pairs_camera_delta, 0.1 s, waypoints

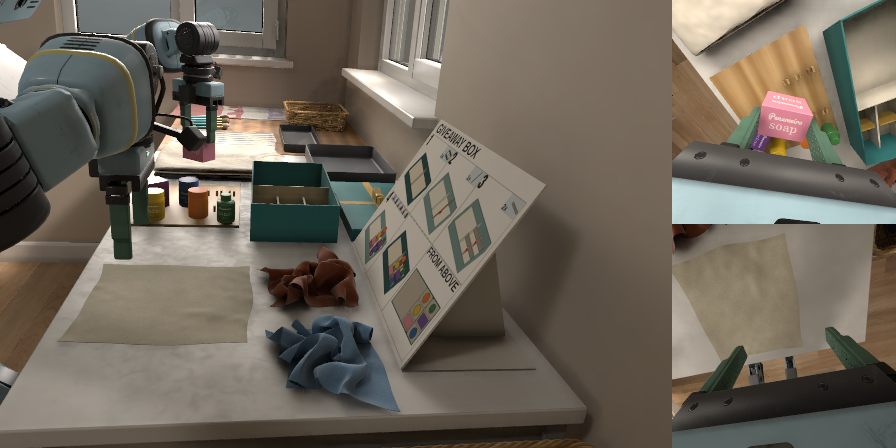R -270 10 753, -7 93 35, 14 36 -92, 110. L -311 -201 1286, -7 93 35, 86 23 -45, 61. Base. Camera 444, 7 -93 -35

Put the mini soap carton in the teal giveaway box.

L: position x=+24 y=+8 z=-15 rotation rx=-0.7 ry=+8.9 rz=+3.3 grip=-2 | base forward=+0 left=+0 turn_left=+0.0
